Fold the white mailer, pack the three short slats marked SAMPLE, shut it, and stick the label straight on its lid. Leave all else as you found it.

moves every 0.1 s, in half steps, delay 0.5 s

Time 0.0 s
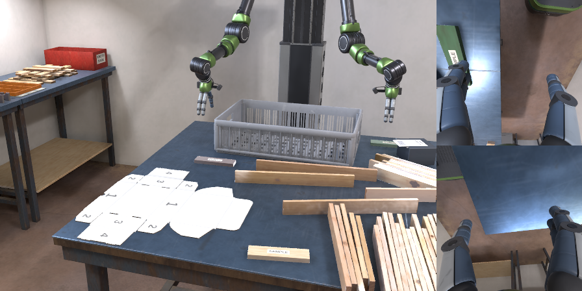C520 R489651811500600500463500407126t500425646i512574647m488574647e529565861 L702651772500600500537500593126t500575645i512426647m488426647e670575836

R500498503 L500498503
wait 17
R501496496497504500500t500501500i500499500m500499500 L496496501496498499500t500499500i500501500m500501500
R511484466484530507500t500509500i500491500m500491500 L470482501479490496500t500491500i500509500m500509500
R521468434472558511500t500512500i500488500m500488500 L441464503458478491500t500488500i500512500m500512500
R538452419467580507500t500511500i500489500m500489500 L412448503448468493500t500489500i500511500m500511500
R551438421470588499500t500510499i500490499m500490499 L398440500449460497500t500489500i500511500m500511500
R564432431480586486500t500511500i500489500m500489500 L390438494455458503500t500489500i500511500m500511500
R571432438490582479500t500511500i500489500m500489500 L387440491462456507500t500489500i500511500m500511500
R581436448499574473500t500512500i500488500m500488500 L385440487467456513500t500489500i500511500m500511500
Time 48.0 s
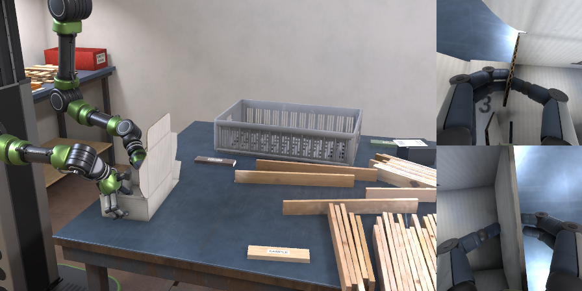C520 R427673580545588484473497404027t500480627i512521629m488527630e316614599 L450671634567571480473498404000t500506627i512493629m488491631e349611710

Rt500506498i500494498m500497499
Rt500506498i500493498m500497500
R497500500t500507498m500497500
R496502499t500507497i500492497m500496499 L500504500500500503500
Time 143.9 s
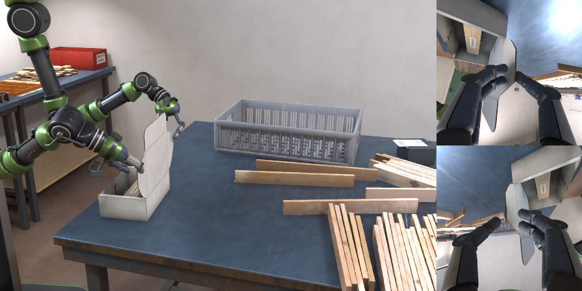C520 R439626560540571558418499557026t500478646i512522647m488522646e329625566 L458629643512570430599500517007t500514645i512490647m488489647e354623678

Rt500505500i500495500m500496500 Lt500483490i500512493m500517492
Rt500505500i500495500m500496500 Lt500483492i500513494
Rt500503500i500495500m500496500 Lt500484492
Rt500499500i500495500m500496500 L500498500i500512494
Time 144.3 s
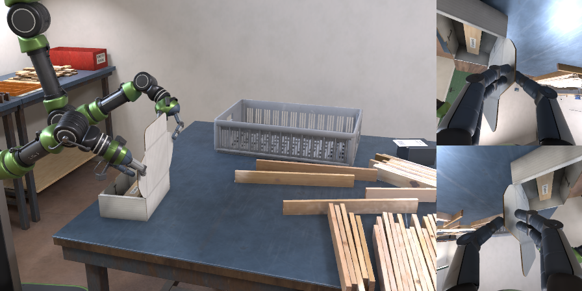C520 R440629563540571558417499557017t500483646i512517647m488518646e329625566 L458629643512570430599500517002t500512646i512495647m488490647e354623678

R496498501499504499500i500495500m500495500 L497498500500498500500
R489498503499518499500t500505498i500498499m500498499 L490498501500484500500
R482500507500534500500t500514494i500493496m500493497 L480498503500466500500
R477500508500546500500t500521490i500488494m500488494 L475498503501454499500
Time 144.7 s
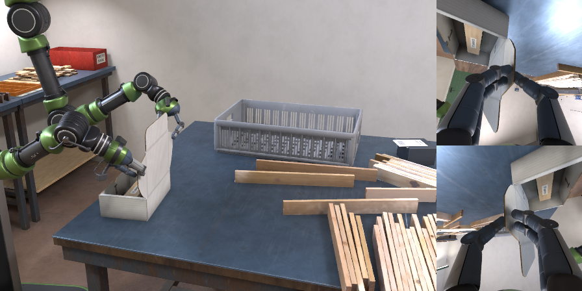C520 R440629563540571558418500557005t500489646i512511647m488513646e329625566 L458629643512570430599500517000t500510644i512497645m488492646e354623678

R475498511501550499500t500520489i500487493m500484493 L472498500500450500500
R470498516504550501500i500487493m500483492 L466498497497448503500
R466498520508550506500 L463500494494450508500
R469498523513542507500 L463500491492458511500
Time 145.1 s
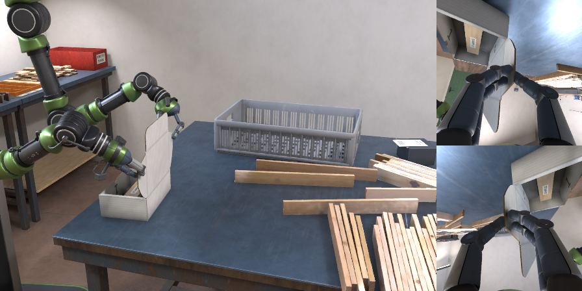C520 R440629563542571557420500559003t500488646i512506647m488510647e327625567 L457629643513571430598501519000t500510644i512497645m488492646e353623678

R475498523514532506500 L467500490490468513500
R479498524516524504500 L470500487489476511500
R482500527516522504500 L472500483489478511500
R484500530516520504500 L473500479487480510500
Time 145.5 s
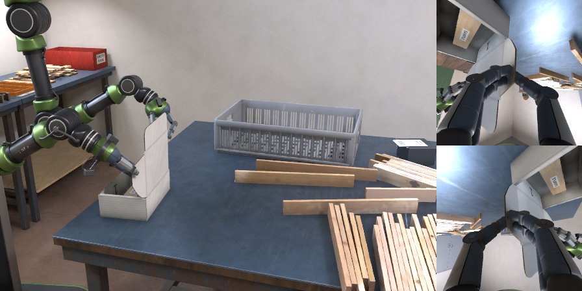C520 R436629565556571543440499580000t500492645i512505645m488511646e317625569 L453629643532571437589501546000t500510644i512497645m488492646e341625678

R489500531517520503500 L475500475487480510500
R493498533517520503500 L477500475486480508500
R494498534516520501500t500516492i500485493 L480500472484480507500
R496500533514518497500 L483502472484482504500
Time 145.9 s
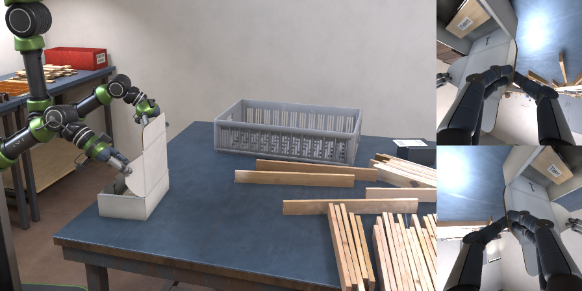C520 R431629568562570536459490591000t500493644i512505645m488511646e311625569 L448629642541570441576510565000t500510644i512497645m488492646e335625678

R496502530513518493500 L484502473486482500500i500515493m500513494
R496502530511516492500i500482491m500486493 L484504473487484496500
R497504528508516489500 L483506475487484493500i500517491m500512494
R484512524500514480500 L475514483492486483500
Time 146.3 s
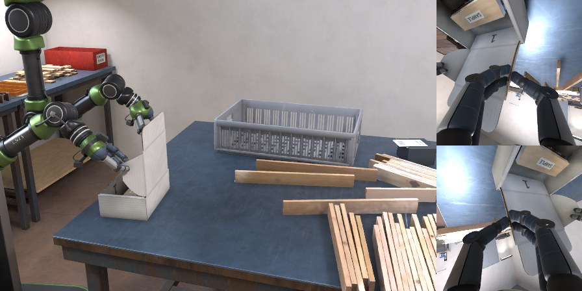C520 R429629573565568534471481594000t500494643i512507645m488509646e309624568 L444629638545568442566519573000t500509643i512495645m488494645e332625679

R472522520492512469500 L466522494496488470500
R460528517486510463500t500515493i500479489 L458530500497490460500t500486494i500519490
R458530517484508459500 L455532503499492456500
R462534516486504460500 L458536503496496459500
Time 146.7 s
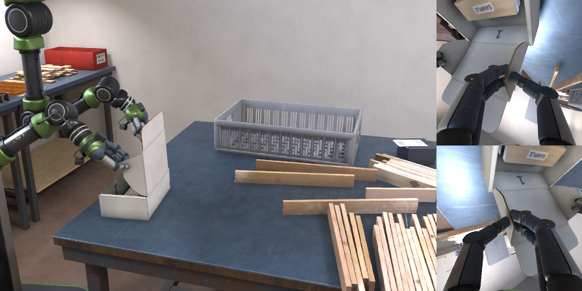C520 R429630578571564530482474595000t500494643i512508646m488508646e308624566 L441630634551563442556526579000t500508642i512493647m488495645e329625680

R467536513490500462500 L463540503494500463500
R472538511493498465500 L469542503493502465500
R475540511492498466500 L472542503493502467500
R479538510493500470500 L475542500494500469500
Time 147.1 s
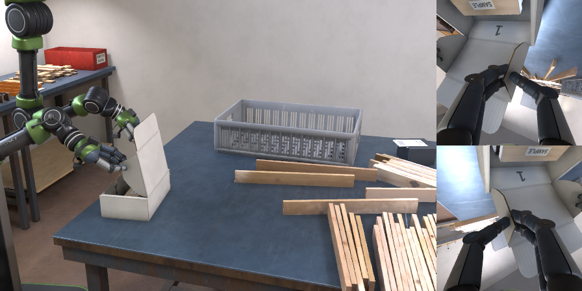C520 R425633581582553521488479597000t500494643i512509647m488508646e298622561 L437633633566553446552521583000t500508642i512493647m488495645e318623687

R480534508492500475500 L477538500496498473500t500487494i500520489
R483532506492502477500t500514494i500478488m500489494 L482538501497498477500
R487532504493502479500 L484536501499498479500
R493522504494502486500 L490526501
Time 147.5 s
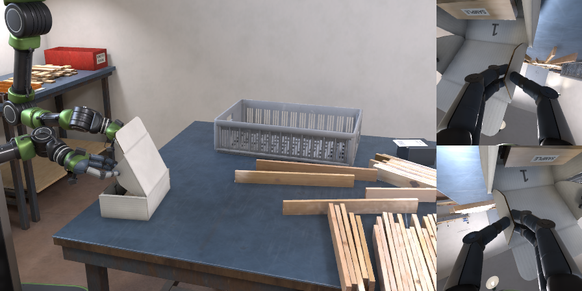C520 R419638583593534516487489599000t500494643i512509647m488507645e289618551 L431638634577534446553511584000t500508643i512493647m488495645e306619697

R497512503
R500504503
L499506499500500500500
hold
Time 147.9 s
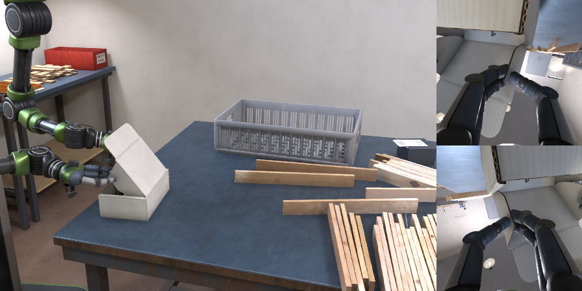C520 R415644584597518513487496599000t500494643i512509647m488507645e289616546 L427644635583518447553504584000t500509643i512493647m488495645e305617701

Ri500477487 L499506499
hold
Rt500511496i500482491m500492496
Rt500504499i500494498m500497499 Lt500487495i500521488m500510495
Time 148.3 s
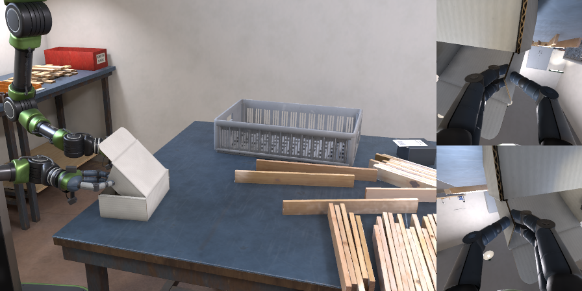C520 R414647584599512512488499599000t500494644i512509647m488507645e290617546 L426646635584512447553501585000t500509643i512494647m488495645e305617702

Rt500499500i500501500m500501500
Rt500498500i500502500m500502500
Rt500497500i500503499m500503500
Rt500496500i500504499m500504500
Rt500486500i500512499m500513500
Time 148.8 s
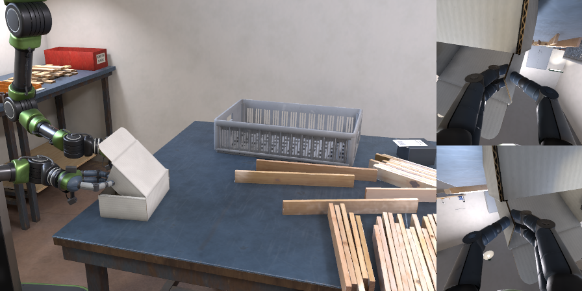C520 R414647584599512512488499599000t500493644i512509647m488507645e290617546 L426646635584511447553502585000t500509643i512494647m488495645e305617702

Rt500476501i500519500m500521501
Rt500469500i500524500m500525501
Rt500464497i500522500m500523501
Rt500481499
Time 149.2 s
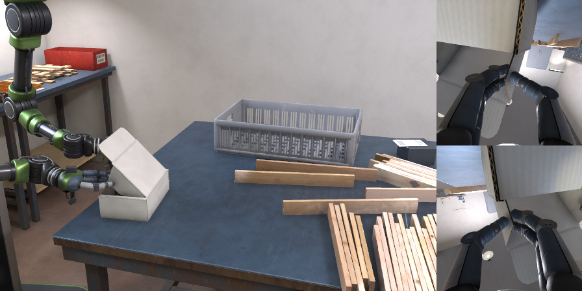C520 R414647584598512512488499599004t500490644i512512647m488510646e290617546 L426646635584511447553502585000t500509643i512494646m488495645e305617702

Rt500496501
Rt500506502
Rm500502500
hold
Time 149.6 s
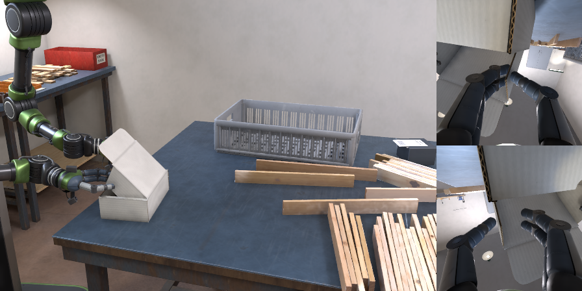C520 R415647584598513512488499599051t500464645i512532647m488531647e290617546 L426646635584511447553502585000t500509643i512495646m488494646e305617702

L500506500
R494498500t500501500 L500506500501500499500
R476496501 L500508500
R451494501 L500508500500500497500
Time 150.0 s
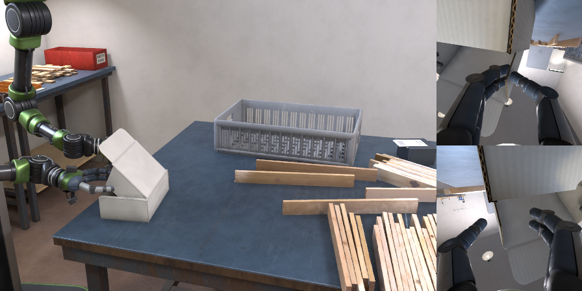C520 R415647584598513512488499599071t500454645i512542647m488542647e290617546 L426646635584511447553502585000t500509643i512495646m488494646e305617702

R425488501 L500510500
R415474503 L500510500501500499500
R436440521494502511500 L500508500t500488495i500520487
R466406542487506521500
R487384558483508531500
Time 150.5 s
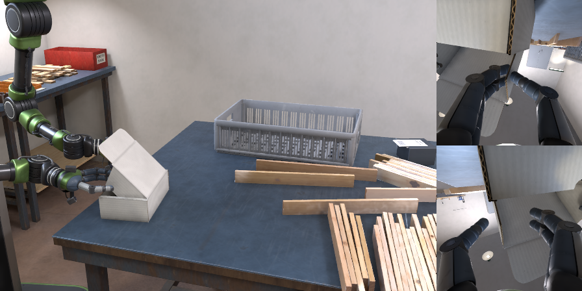C520 R413647584598513512488499599070t500456645i512542647m488543647e290616545 L426647635584510447553501585000t500509643i512495646m488494646e306617702

R496378566482508535500
R500376568483504540500
R506378568482500544500
R511378568479496547500
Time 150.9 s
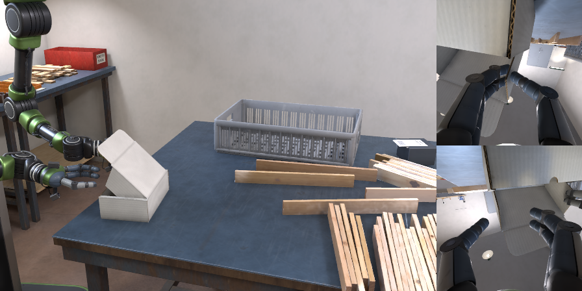C520 R399640586598516511489501599070t500456645i512542647m488543647e295612529 L426647635585509447553500585000t500509643i512495646m488495645e306617702

R520380571479490549500
R530384572474478551500
R540392571470466549500
R555408567463452551500
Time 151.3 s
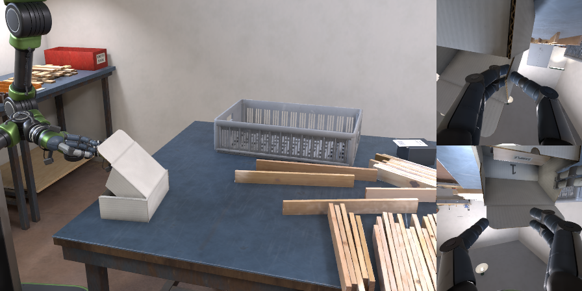C520 R399621596593535505492508599070t500456645i512542647m488543647e304618537 L426647635585509447553500585000t500509643i512495646m488494645e306617702

R569428558460442554500
R579464540459432555500
R582504520460428557500
R575548493465426558500
